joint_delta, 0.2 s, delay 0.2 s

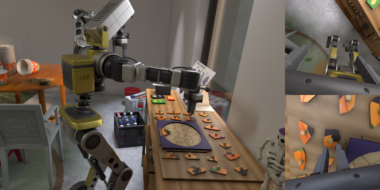R joints 90 58 -100 93 -91 80 46, 466 -319 70, 0 0 -100, -19 -98 0, 18. L joints -16 136 48 125 -41 82 -122, 288 184 310, 0 0 -100, 0 -100 0, 110. Torso joints 379. Base. Camera -435 -988 549, 59 73 -34, 79 -61 6

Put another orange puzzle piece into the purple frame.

R494484503473501496521500 L499500500500500500500500 B500500500
